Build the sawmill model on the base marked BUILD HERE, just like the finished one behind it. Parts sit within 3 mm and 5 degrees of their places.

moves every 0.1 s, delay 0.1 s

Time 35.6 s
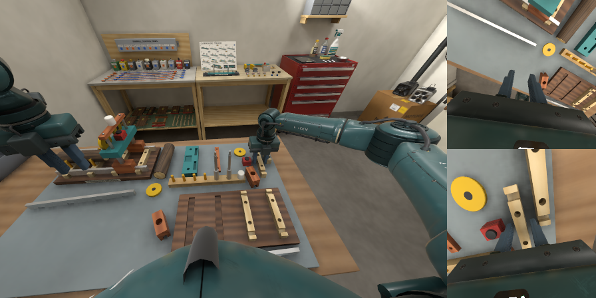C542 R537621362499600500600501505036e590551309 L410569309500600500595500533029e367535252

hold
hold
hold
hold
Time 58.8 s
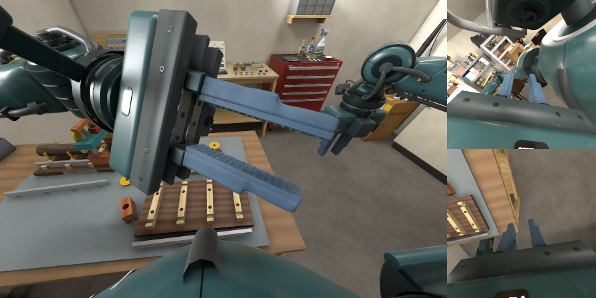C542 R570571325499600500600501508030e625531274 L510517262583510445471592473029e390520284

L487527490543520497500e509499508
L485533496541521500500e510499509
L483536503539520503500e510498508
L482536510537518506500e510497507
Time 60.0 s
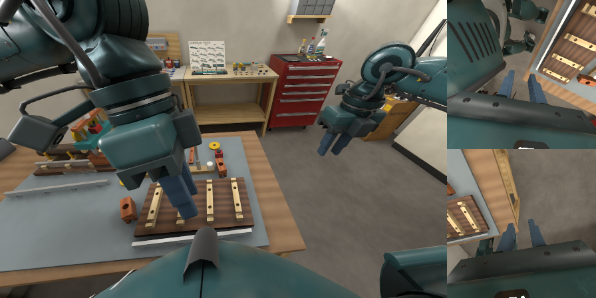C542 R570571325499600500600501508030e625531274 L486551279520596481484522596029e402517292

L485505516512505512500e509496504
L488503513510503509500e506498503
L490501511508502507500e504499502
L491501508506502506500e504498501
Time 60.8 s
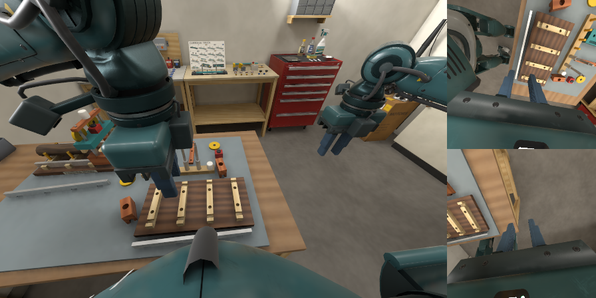C542 R570570325499600500600501508030e625531274 L478552287500600500489500599029e405515294

L500500500
hold
L500501499500500500486
L500510500
L500521500
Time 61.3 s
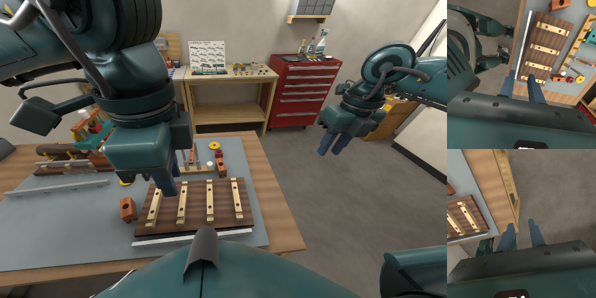C542 R570570325499600500600501508030e625531274 L478554287500600501489499599017e405516294

L500534500
L500545500
L500554500
L500559500
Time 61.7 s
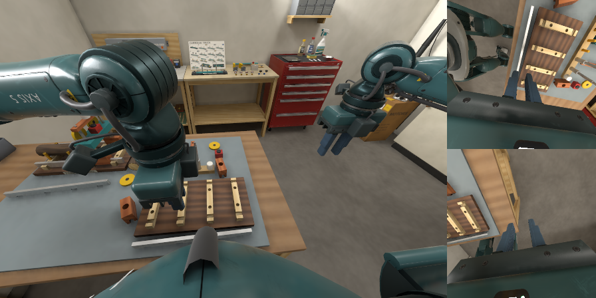C542 R570570325499600500600501508030e625531274 L478573287499600500489500599015e404527297

L500559500
L500558500
L500553499
L500548499500500499500e500524499
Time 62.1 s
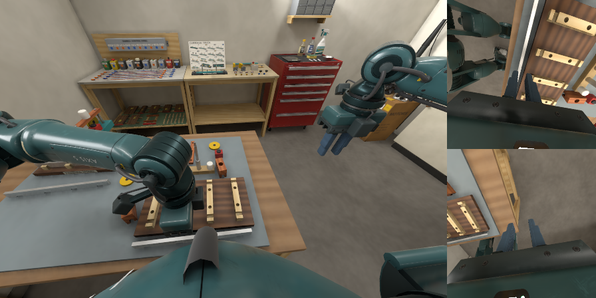C542 R570570325499600500600501508030e625531274 L478599287499600500489500599015e404542298

L501538500e501518499
L500530501e500517498
L500521500
L500514500
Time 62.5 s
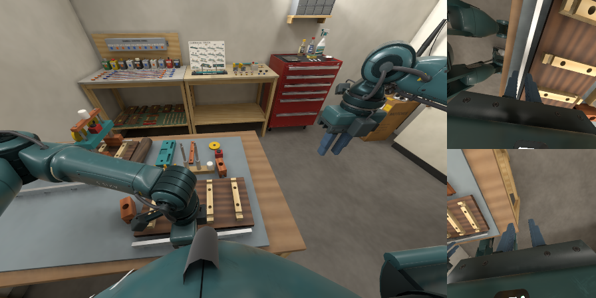C542 R570571325499600500600501508030e625531274 L478613287500600500489500599015e404549297

L500507500
hold
hold
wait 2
L499506501501500500500
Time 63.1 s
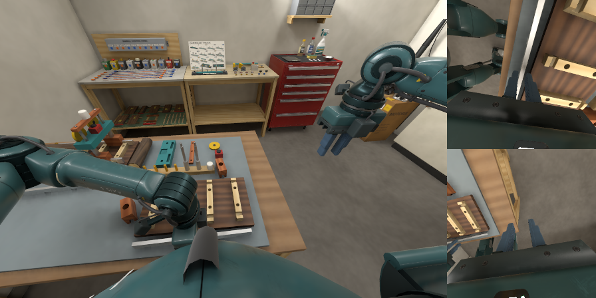C542 R570571325499600500600501508030e625531274 L478615287500600500489500599015e404550297

L498513501
L498516500
L499515500
L500512501
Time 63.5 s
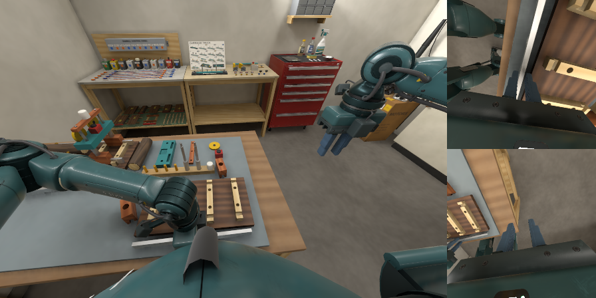C542 R570571325499600500600501508030e625531274 L477620288500600501489499599015e404554296

L501508500
hold
L500501500
L500500500500500500484
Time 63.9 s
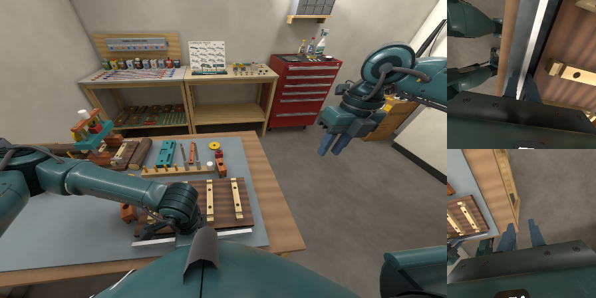C542 R570571325499600500600501508030e625531274 L478623288500600501489499599015e404555296

hold
hold
hold
hold
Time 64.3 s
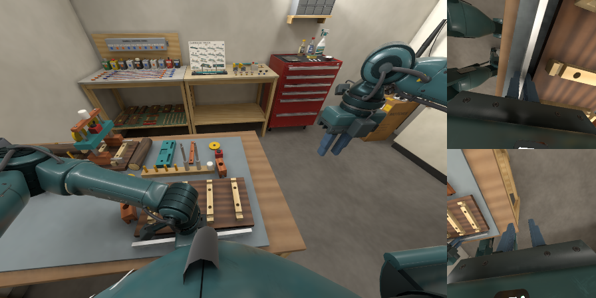C542 R570571325499600500600501508030e625531274 L478623288500600501489499599009e404555296

hold
L500489501
L500478503501500500500
L499468509502500500500
L498461519502500500500
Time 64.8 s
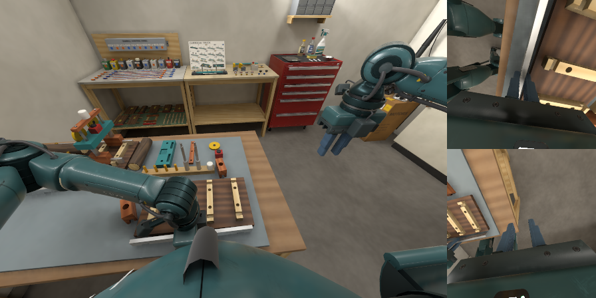C542 R570571325499600500600501508030e625531274 L477615290500600503489497599009e403550296

L497465534502500500500
L496474548503500501500
L496484555503500501500
L497493556503500500500
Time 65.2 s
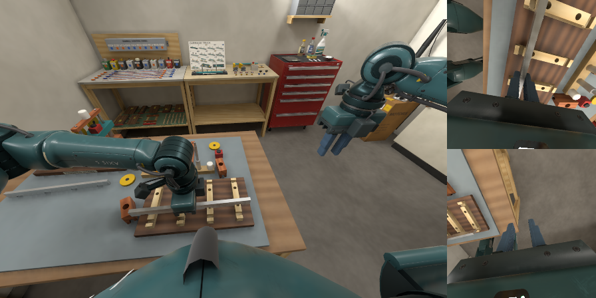C542 R570571325499600500600501508030e625531274 L476603308499600506489494599009e402542296

L497499553503500500500e504495503
L497503545503500500500
L498510532
L499517519502500500500
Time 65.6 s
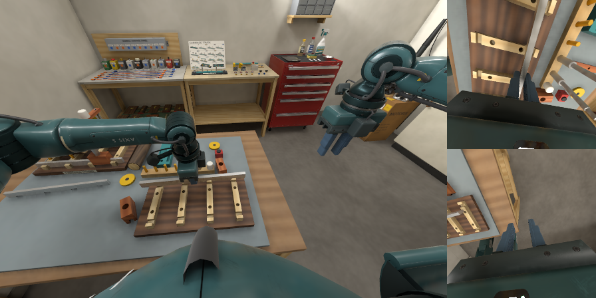C542 R570570325499600500600501508030e625531274 L475604328499600509489491599009e404542298

L499517509
L500512503
L500505500
L500501499
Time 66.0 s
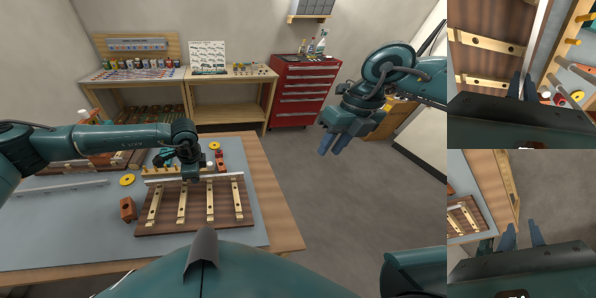C542 R570570325499600500600501508030e625531274 L475609330499599510489490599009e405545298

hold
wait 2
L500504500499501500500
L500509500499502501500
L500509500499502501500
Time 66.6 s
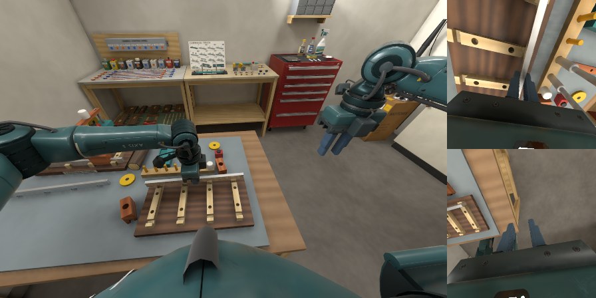C542 R570570325499600500600501508030e625531274 L475612330499600509491491599009e406546298

L500505500500501500500
L500502499
L500501497
L500502496
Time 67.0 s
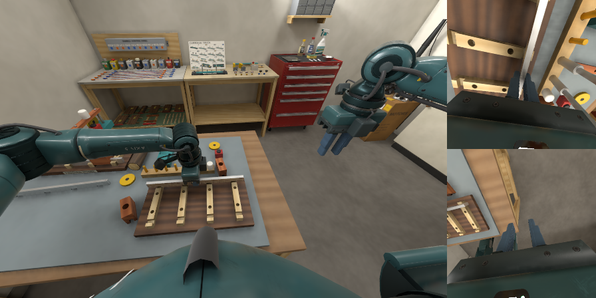C542 R570570325499600500600501508030e625531274 L475613330499600510491490599009e406546298

L500502497499500500500
L500502499496500500500
L500503499493500500500
L501504500494500499500
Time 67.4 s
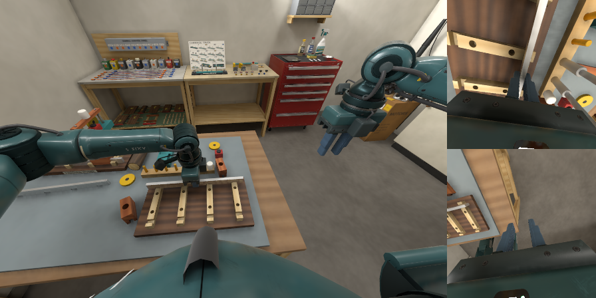C542 R570570325499600500600501508030e625531274 L474614330499600503491497600009e406547298

L501504500496500499500
L501502501
L502501501
L503501501
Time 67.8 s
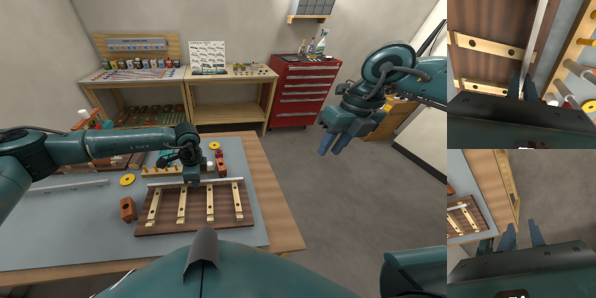C542 R570570325499600500600501508030e625531274 L475615330500600501491499600009e407548299

L502501500
L501500500
L500501500
L500502500
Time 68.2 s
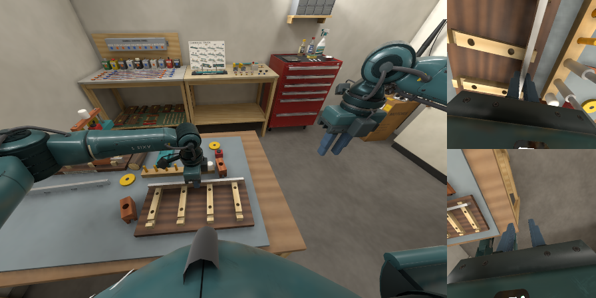C542 R570570325499600500600501508030e625531274 L475616330500600501491499600009e408549299

L500503500
hold
hold
hold
L500501500499500500510
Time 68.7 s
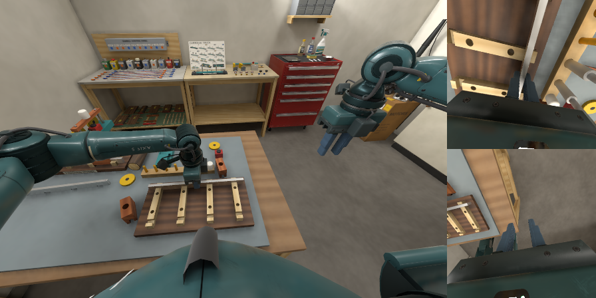C542 R570570325499600500600501508030e625531274 L475616330500600501491499600009e408549299

hold
L500501500500500500500
L500500500
L500495500
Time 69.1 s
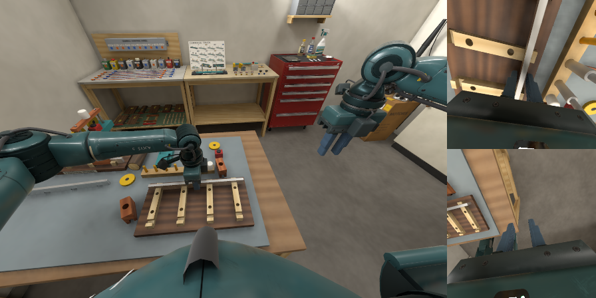C542 R570570325499600500600501508030e625531274 L475617330500600500491500600019e408549299

L500486500
L498479500
L495476500
L483478500
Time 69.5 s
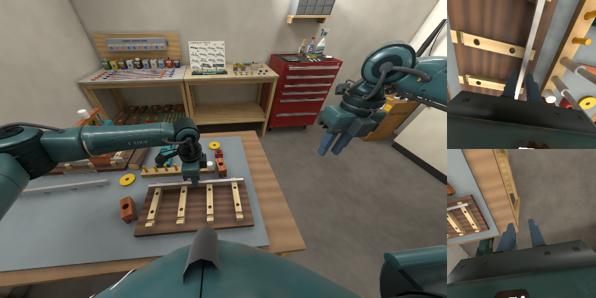C542 R570570325499600500600501508030e625531274 L474609330500600501491499600019e406545299

L467483500
L452490500500499500506
L444497499
L442500499500499500500
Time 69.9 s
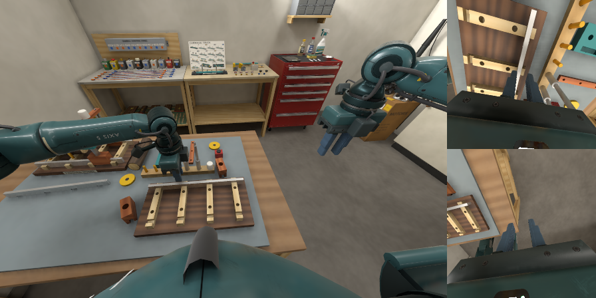C542 R570570325499600500600501508030e625531274 L452604330500600501490499600025e392543289

L441501499e466496467
L440501500500499500500e470494467
L440501500500498500500
L441501500
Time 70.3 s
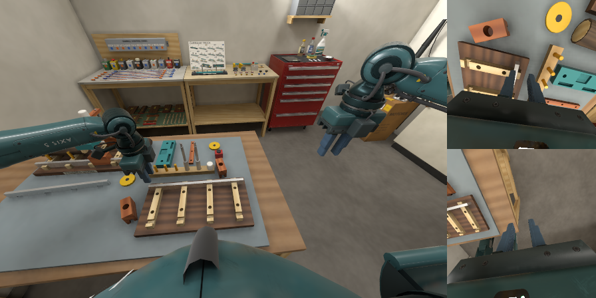C542 R570570325499600500600501508030e625531274 L426604330500600501488499599025e378541274

L440500500
L440501499499499501500
L441501499499498501500
L441501500500498500500
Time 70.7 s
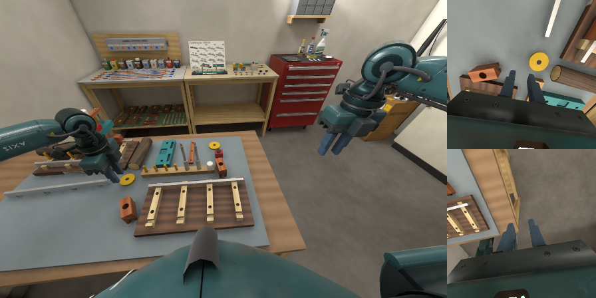C542 R570570325499600500600501508030e625531274 L402604330500600500487500599025e371541262

L440501500
L440501500
L441501500500499501500e496496491
L442501500
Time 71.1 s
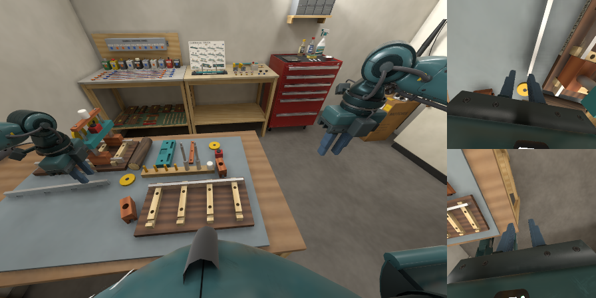C542 R570570325499600500600501508030e625531274 L376605330500600500485500599025e368541255

L442500500500499500500
L445503500500499500500
L452506500
L464511500
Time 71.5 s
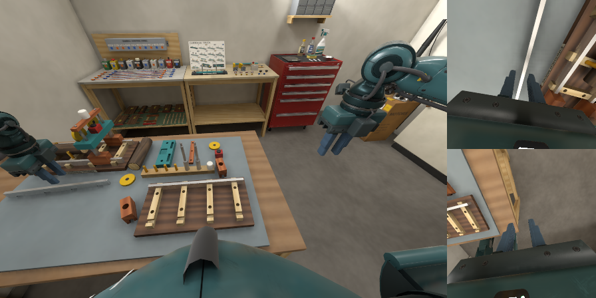C542 R570570325499600500600501508030e625531274 L350607329501600500484500599025e369542257

L478518500500499501500
L489520501
L497515501
L500509501
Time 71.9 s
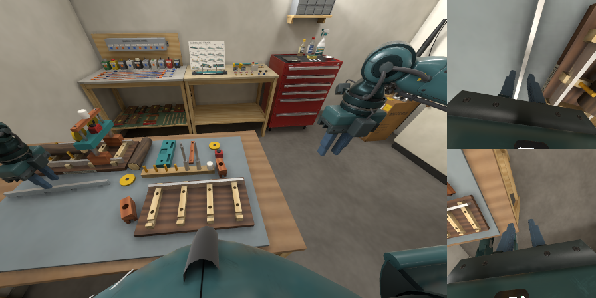C542 R570570325499600500600501508030e625531274 L346614330500600500483500599025e370545260

hold
hold
hold
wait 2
L499510501501500500500
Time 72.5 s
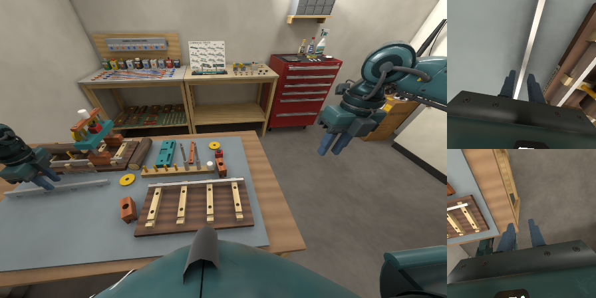C542 R570570325499600500600501508030e625531274 L346614330500600500483500599025e370545260

L498519501
L499519501
L500514501
L500507500
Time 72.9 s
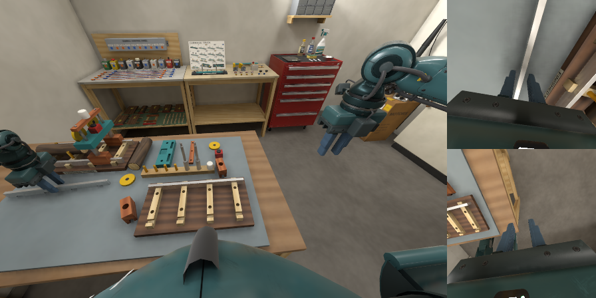C542 R570570325499600500600501508030e625531274 L345622330500600501483499599025e371548261

L500502500
hold
L500500500500501500474
hold
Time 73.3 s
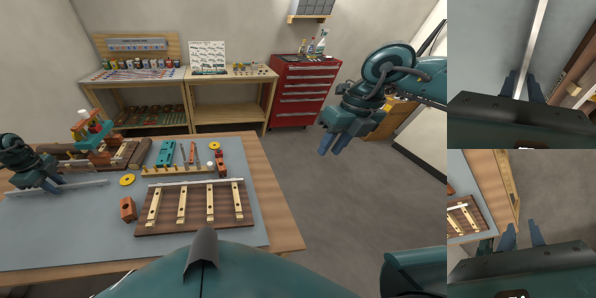C542 R570570325499600500600501508030e625531274 L345622330500600501484499599021e371548262

hold
hold
hold
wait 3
L502489499
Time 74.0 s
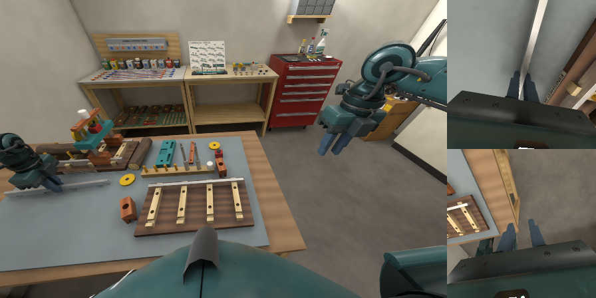C542 R570570325499600500600501508030e625531274 L345622330500600501484499599009e371548262

L506477498
L519468496501500500500
L534468492501500500500
L548475489501501500500
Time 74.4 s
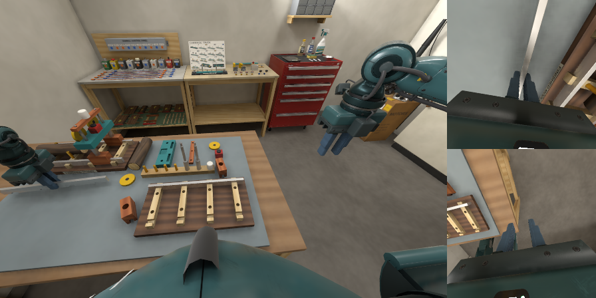C542 R570570325499600500600501508030e625531274 L353611328499600502484498599009e368543254

L557485487501501500500
L562491486
L562493485501501499500e497495491
L563494485
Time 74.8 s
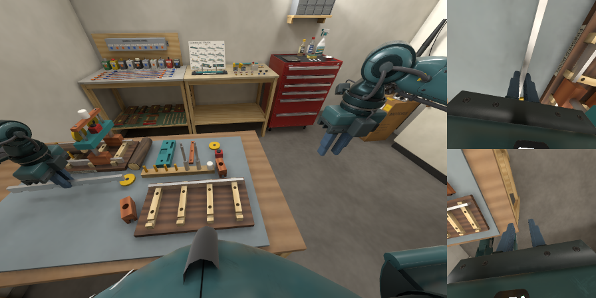C542 R570570325499600500600501508030e625531274 L379606322499600504486496599009e366541247

L562494486501501500500
L563494486
L562494486501501499500
L562494486501501499500
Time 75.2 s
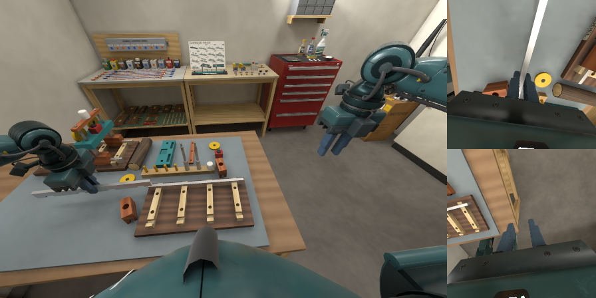C542 R570571325499600500600501508030e625531274 L403604317498600505486494599009e366541250

L562494486501501500500e509497529
L563494486501502500500
L562494487
L561494486501501499500
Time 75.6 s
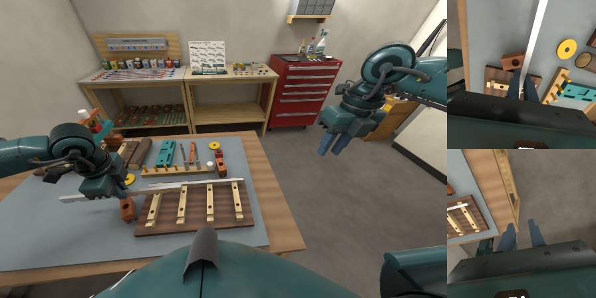C542 R570570325499600500600501508030e625531274 L434601310498600508488492599009e372541264

L562494486
L561495487501501499500e537497549
L560497487501501500500
L554503488501501500500
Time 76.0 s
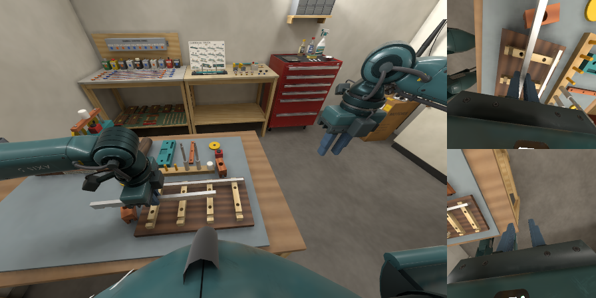C542 R570570325499600500600501508030e625531274 L457599304499600509490491599009e387540285

L547510490
L532519493
L518523496501500499500
L507520498
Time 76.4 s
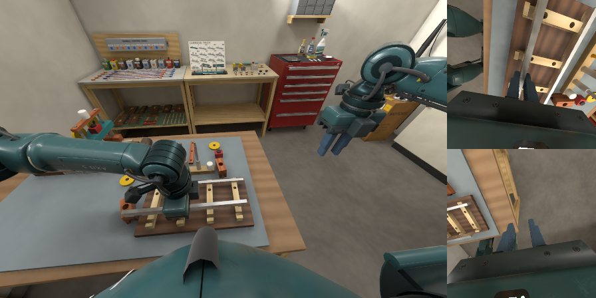C542 R570571325499600500600501508030e625531274 L476607300499599510490490599009e401546296

L502513500
L500506500
L500501500
hold
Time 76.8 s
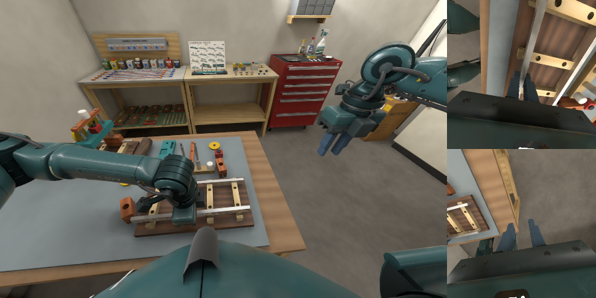C542 R570571325499600500600501508030e625531274 L476610300499599510490490599009e402548296

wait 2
L501503501499501500500
L502506502499502500500
L502506501499502500500
L501504500
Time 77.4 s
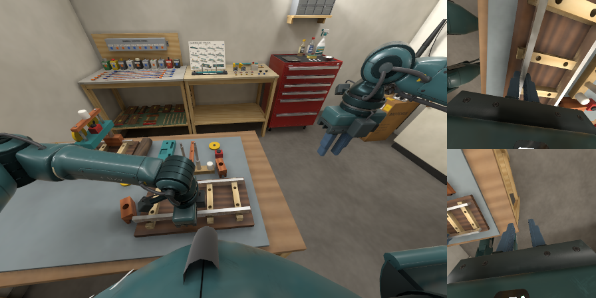C542 R570571325499600500600501508030e625531274 L477613300500600509492491599009e402549296

L500503499
L500502498
L500502496
L500503496
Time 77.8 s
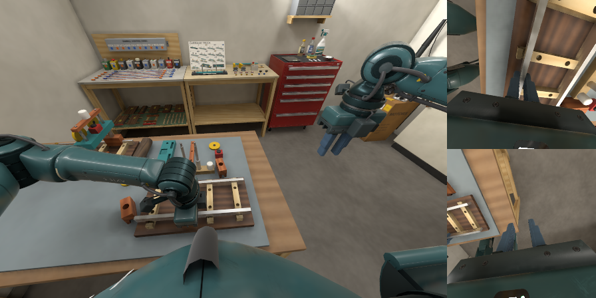C542 R570571325499600500600501508030e625531274 L477613300500600510492490599009e402549296

L500504498496500500500
L500506499492500499500
L500508500493500498500
L499508500495500499500
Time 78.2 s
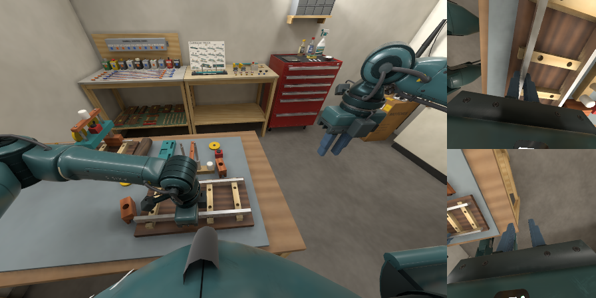C542 R570571325499600500600501508030e625531274 L477613300500600504492496600009e402550296

L500509500
L501509500
L502509500
hold
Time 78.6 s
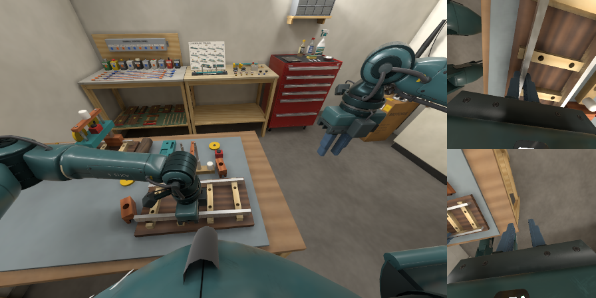C542 R570571325499600501600501508030e625531274 L478613301500600501492499600009e403550297

L501510500
L500511500
L499513500
L499514500
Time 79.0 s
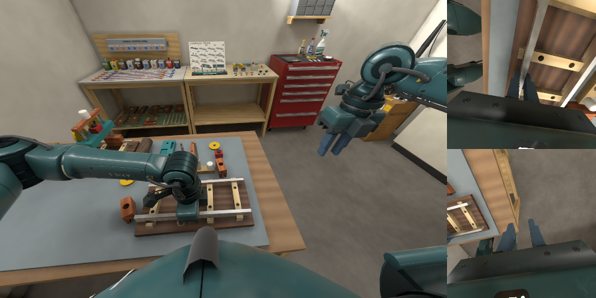C542 R570571325499600501600501508030e625531275 L478614301500600501492499600009e403550297

hold
hold
L499506500
L499498500
L501495499496501497500
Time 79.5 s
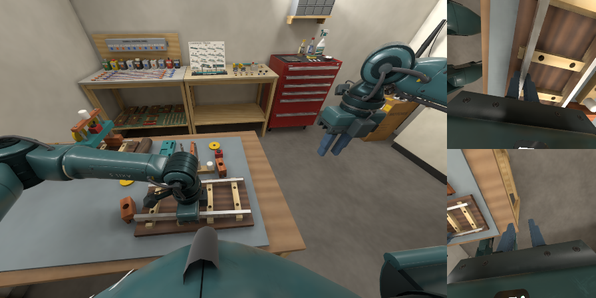C542 R570571325499600500600501508030e625531274 L477614300500600501492499600009e403550296

L502494499494500495500
L502497498495500495500
L502498498496501496500
L501501499
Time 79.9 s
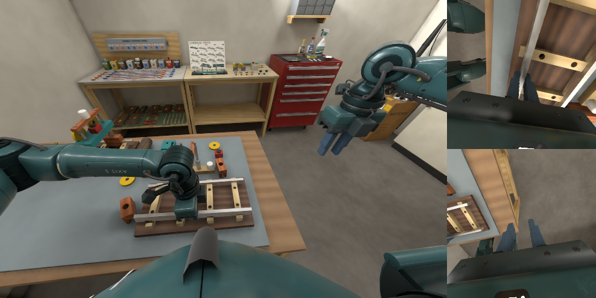C542 R570570325499600500600501508030e625531274 L478612300506600494492507599009e400551294

L500503499
L499502501
L499501502
L499501504
